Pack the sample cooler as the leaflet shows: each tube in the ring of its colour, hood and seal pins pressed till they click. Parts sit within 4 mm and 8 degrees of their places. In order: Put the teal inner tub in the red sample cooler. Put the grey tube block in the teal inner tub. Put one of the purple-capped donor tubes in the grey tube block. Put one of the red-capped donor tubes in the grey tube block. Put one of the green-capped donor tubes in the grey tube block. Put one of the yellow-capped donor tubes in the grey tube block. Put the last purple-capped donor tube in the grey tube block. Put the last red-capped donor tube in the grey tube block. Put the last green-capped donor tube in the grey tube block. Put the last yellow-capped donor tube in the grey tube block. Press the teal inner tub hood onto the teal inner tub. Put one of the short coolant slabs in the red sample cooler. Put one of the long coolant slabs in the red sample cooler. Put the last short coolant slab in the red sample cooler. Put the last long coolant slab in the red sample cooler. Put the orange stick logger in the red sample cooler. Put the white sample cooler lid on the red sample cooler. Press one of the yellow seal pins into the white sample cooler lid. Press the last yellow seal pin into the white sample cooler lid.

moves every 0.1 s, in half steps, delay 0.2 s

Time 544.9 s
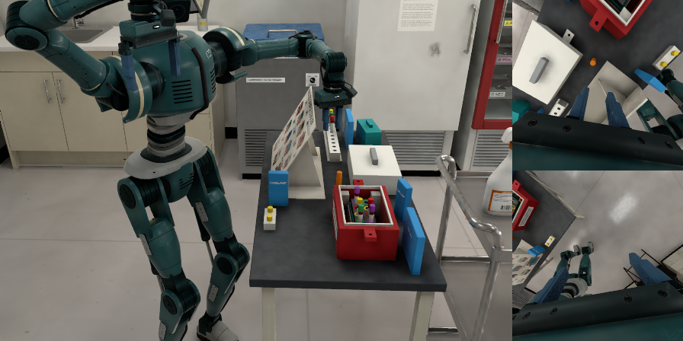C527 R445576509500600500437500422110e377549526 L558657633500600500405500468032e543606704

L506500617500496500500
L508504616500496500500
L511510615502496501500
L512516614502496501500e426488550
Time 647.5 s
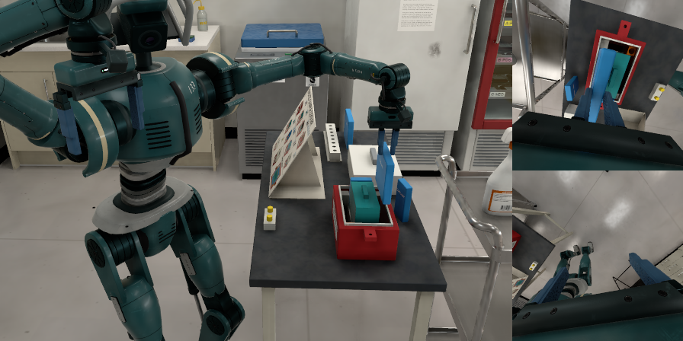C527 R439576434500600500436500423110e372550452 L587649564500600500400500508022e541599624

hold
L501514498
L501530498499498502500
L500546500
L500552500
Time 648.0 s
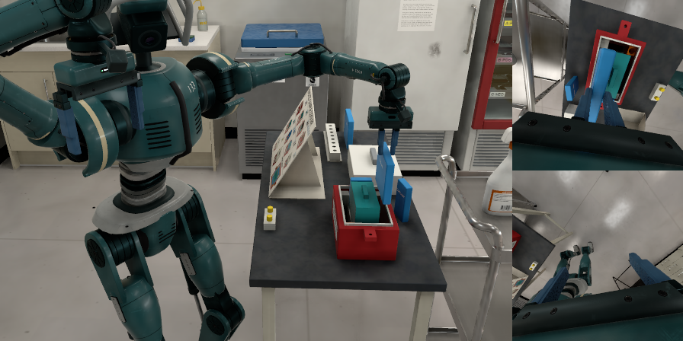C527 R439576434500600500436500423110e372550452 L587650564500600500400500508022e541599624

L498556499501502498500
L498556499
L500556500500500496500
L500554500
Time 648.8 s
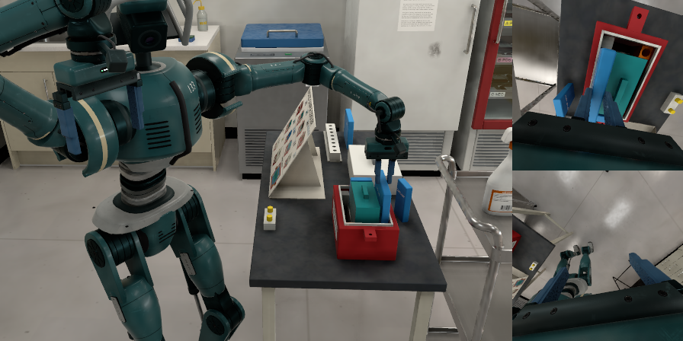C527 R439576434500600500436500423110e372550452 L587673564501600500400501508022e542605623

L500514500
hold
hold
hold
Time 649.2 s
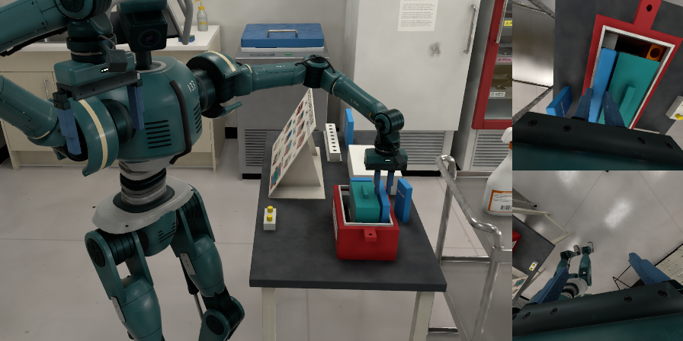C527 R439576434500600500436500423110e372550452 L587681564500600500400500508022e542606622

hold
hold
L500498500500500500511
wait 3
L500498500
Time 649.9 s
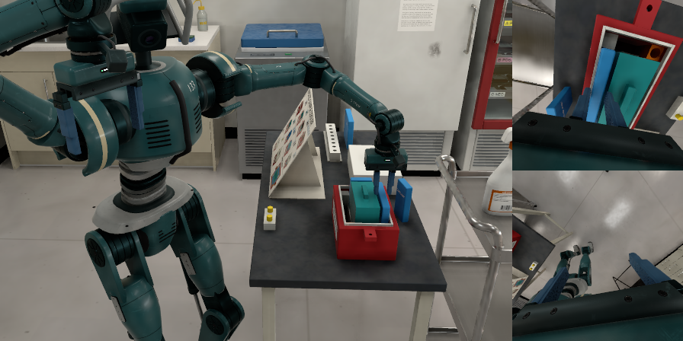C527 R439576434500600500436500423110e372550452 L587680563500600500400500508030e542606622

L500482500
L501460503500500500540
L508442511500504500540
L516438517501512503540
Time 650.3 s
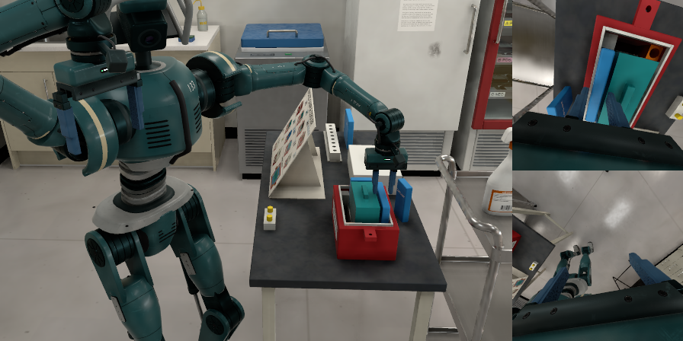C527 R439576434500600500436500423110e372550452 L587679563500600500400500508033e542606622

L521452520501524503540
L522472522500534500500
L521486524500538500500
L522492522500540500500
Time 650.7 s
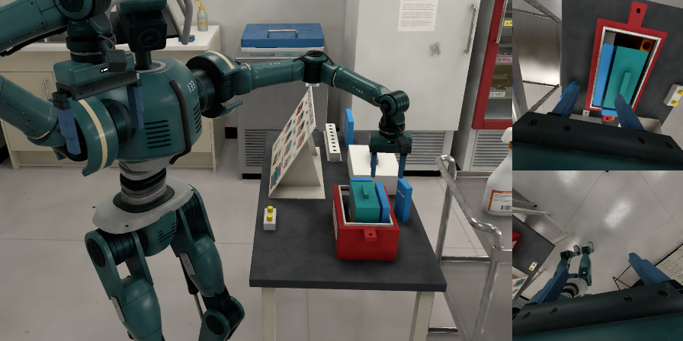C527 R439576434500600500436500423110e372550452 L590668566500600500401500517068e541603624

L521494520500540500500
L519496521500540500500
L519500521502538501500
L520506522502538501500
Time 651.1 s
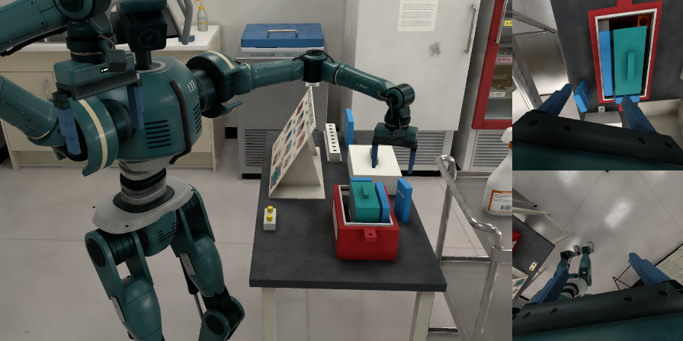C527 R439576434500600500436500423110e372550452 L594665571500600499410500544090e541603624

L521512520500540500500
L520516522500540500500
L520518522500538500500
L521520520501538498500
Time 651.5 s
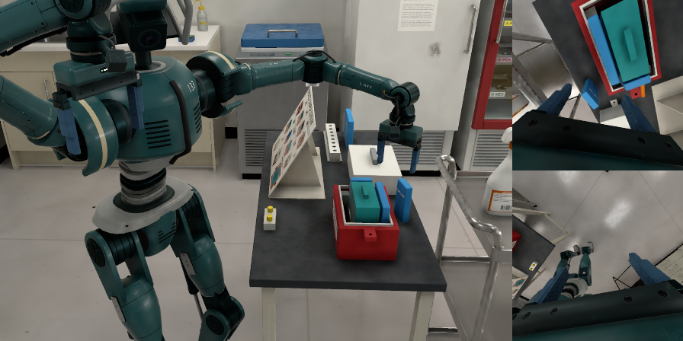C527 R439576434500600500436500423110e372550452 L599666575499600500426499567090e541604624

L521520520501540498500
L520520522500540500500
L520520522500538500500
L520520522500538500500e505498491
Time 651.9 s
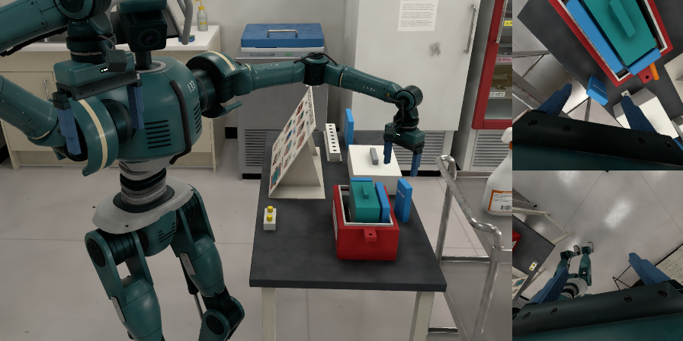C527 R439576434500600500436500423110e372550452 L603670579500600500448500585090e542605623

L522524522500538500500e504502488
L526526524500536500500
L520534522500524500500
L515534514500512500500
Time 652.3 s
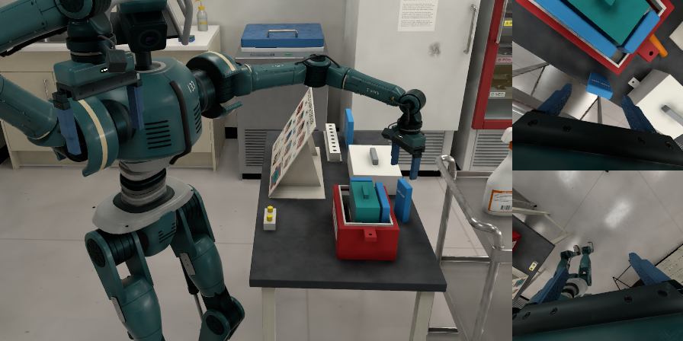C527 R439576434500600500436500423110e372550452 L607675584500600500474500596090e543606621

L507522508
L504508502
L500500500
hold
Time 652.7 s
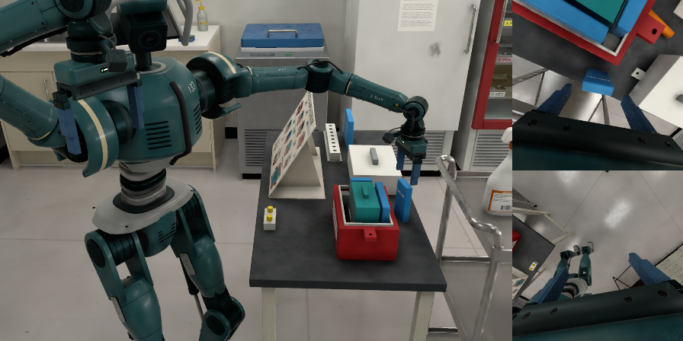C527 R439576434500600500436500423110e372550452 L611681587499600500485500599090e544609618

hold
hold
L500520500501500498493
L500538500502498496500
L500544500501498498493
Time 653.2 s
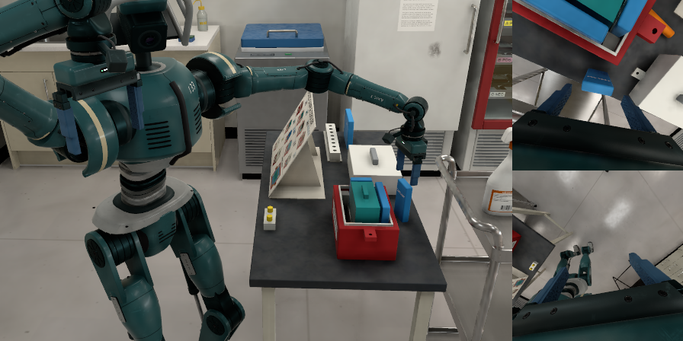C527 R439576434500600500436500423110e372550452 L611681587499600500485500599090e544609618

L502538501
L500522500
L500508500
hold
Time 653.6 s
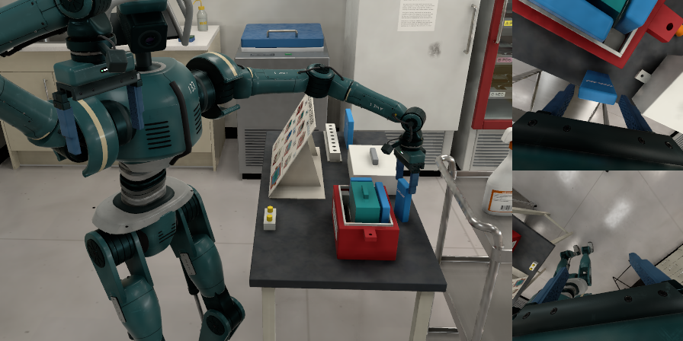C527 R439576434500600500436500423110e372550452 L611690587500600500484500599081e544612616

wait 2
L500500500500500500493
hold
L500500500500500500493
L500500500500500500493
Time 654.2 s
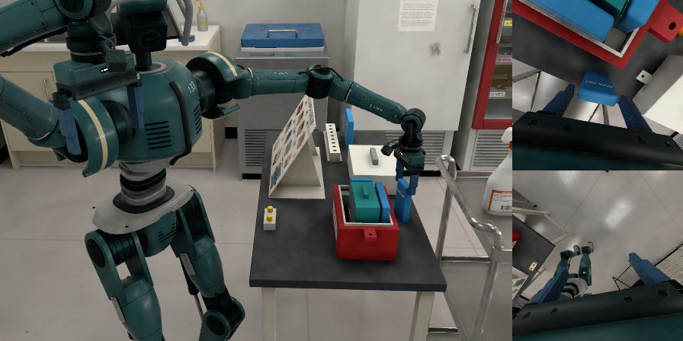C527 R439576434500600500436500423110e372550452 L611690587501600500484500599077e544612616

L500500500500500500493
L500500500500500500493
hold
hold
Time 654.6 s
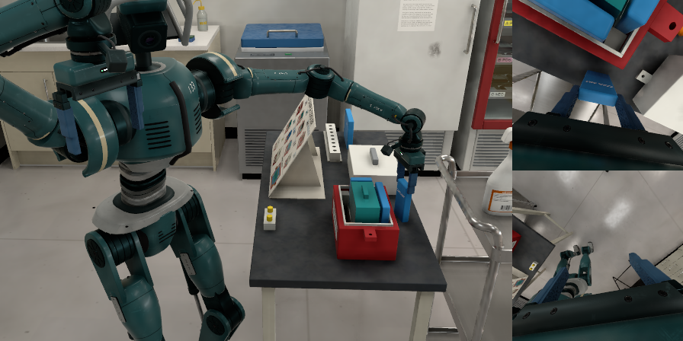C527 R439576434500600500436500423110e372550452 L611690587501600500484500599065e544612616

L500490500500500500493
L498472499
L494444495
L489418486498498499500
L484402478500494500500
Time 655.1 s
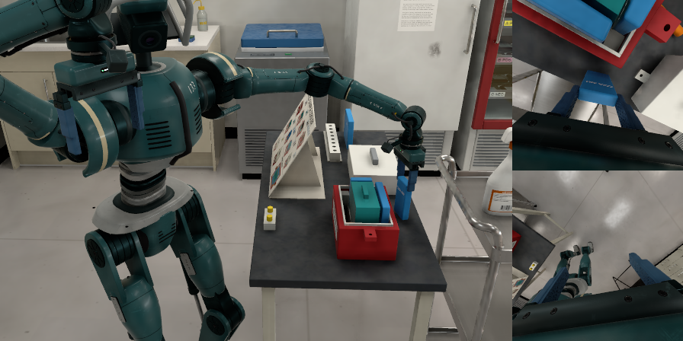C527 R439576434500600500436500423110e372550452 L611686587501600501484499599065e544611617

L482396478500492500500
L480400477500486500500
L478406473499480502500
L473418469499474502500
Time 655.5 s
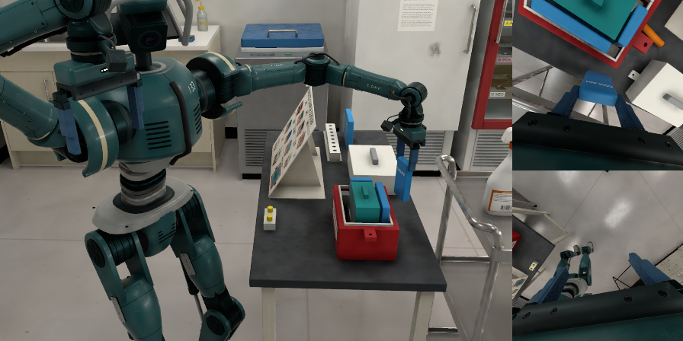C527 R439576434500600500436500423110e372550452 L607666583501600501480500598065e542605622

L471434465500468500500e496476504
L469454464500464500500e500482500
L468470461500462500500e497486501
L469480460497462501500
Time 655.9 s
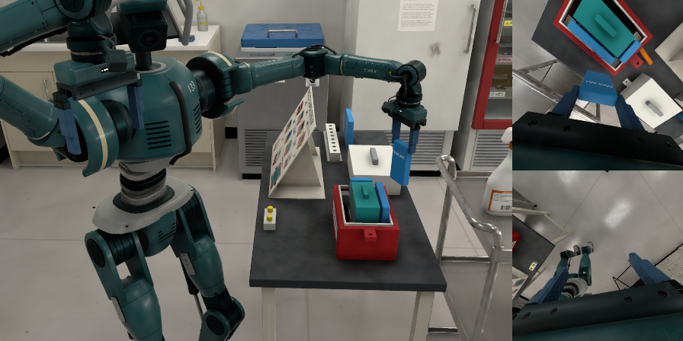C527 R439576434500600500436500423110e372550452 L602650577501600501460500592065e542600623

L468484461497462501500
L468488461500462500500
L468488461500462500500
L470488462500464500500
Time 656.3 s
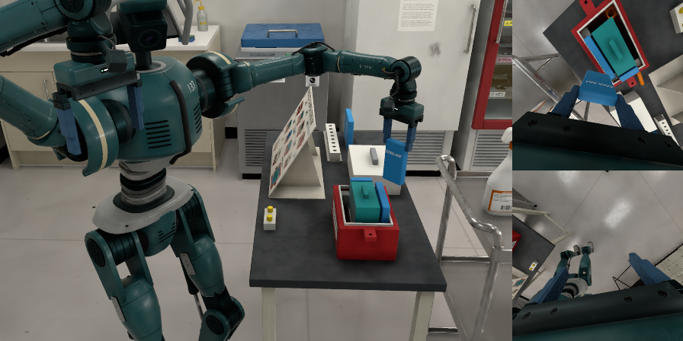C527 R439576434500600500436500423110e372550452 L595646569500600500437500577065e542597623

L470488462500464500500
L468488461500462500500
L468488461497462501500
L468490461497462501500
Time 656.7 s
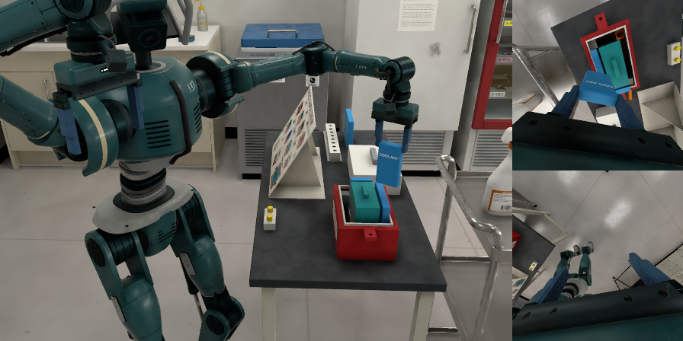C527 R439576434500600500436500423110e372550452 L588644561501600501418500558065e542597621

L468492461500462500500
L469496460500462500500
L469500460500462500500
L467512459500466500500
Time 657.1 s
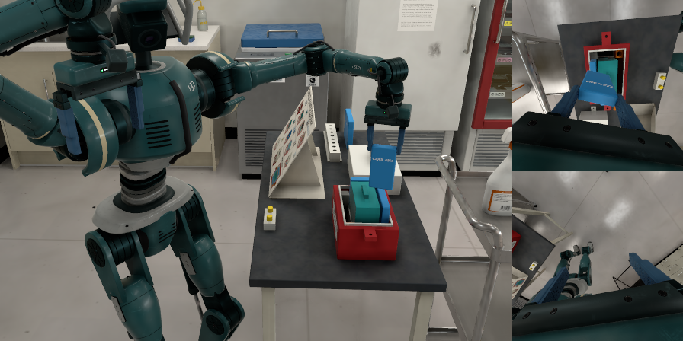C527 R439576434500600500436500423110e372550452 L582642553500600501406500533065e543596618

L463526454498472499500e506500483
L468536461498480499500e505502487
L480538477500490500500
L491528491
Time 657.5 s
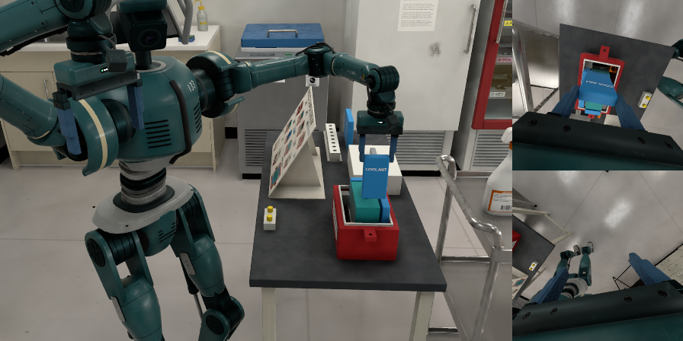C527 R439576434500600500436500423110e372550452 L574646544501600500401501511065e545596614

L498514499
L500502500
hold
hold
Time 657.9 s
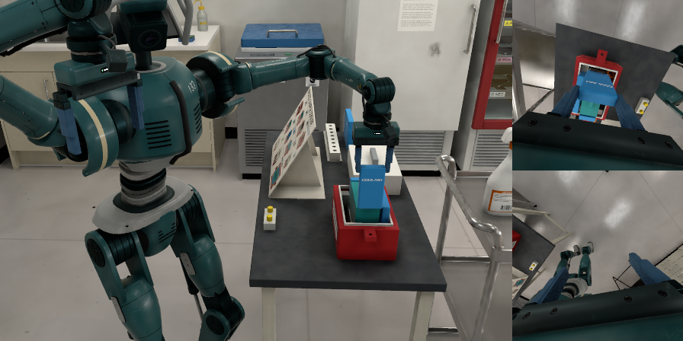C527 R439576434500600500436500423110e372550452 L573651542501600500400501508065e545597613

hold
L499516497502498501500
L500536496505498503500
L501552498
L500556500
L499560502497500501500
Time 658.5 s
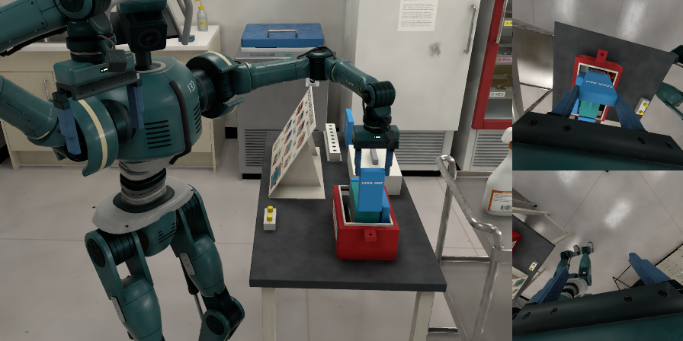C527 R439576434500600500436500423110e372550452 L572655542500600502400499507065e546598611

L500560500496500500500
L500560500496500500500
L500560500
L500560500
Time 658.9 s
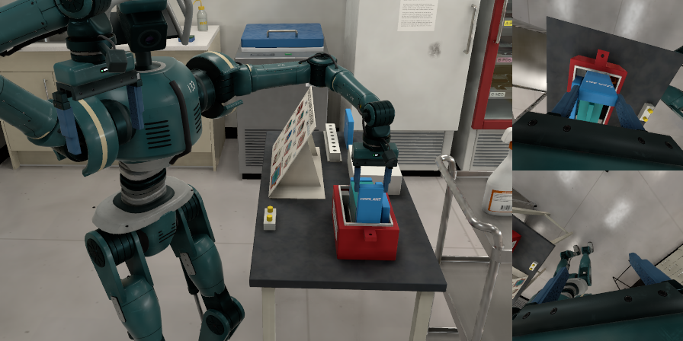C527 R439576434500600500436500423110e372550452 L572667542499600501400499507065e546603611

L500558500
L500546500503500499500e504512484
L500532500e503502490
L501516498
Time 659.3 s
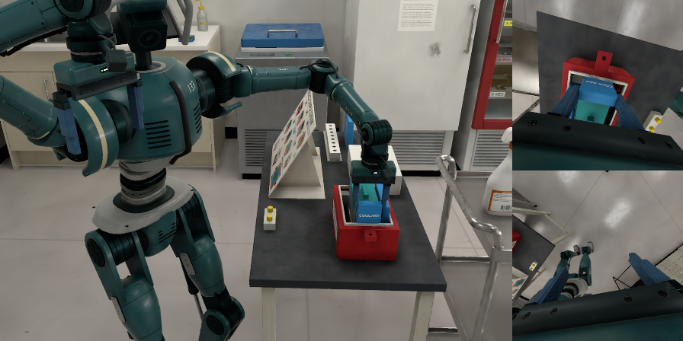C527 R439576434500600500436500423110e372550452 L573680542499600500400499507065e546607610

hold
hold
hold
hold
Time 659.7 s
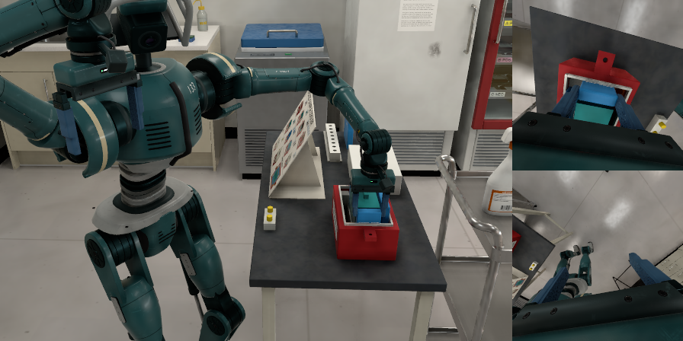C527 R439576434500600500436500423110e372550452 L573685542499600502400499507065e547608609

L500500500500500500511
hold
hold
hold
